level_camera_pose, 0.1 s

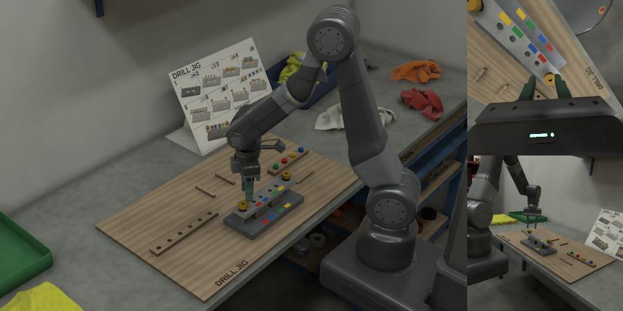R 37 1028 1379, 0 100 0, 18 0 -98, 39. Base. Camera 1163, 0 55 84, 100 0 0
R509757595500600500518500402039 B500500500

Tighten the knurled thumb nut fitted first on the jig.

R512756598500600500546500411039
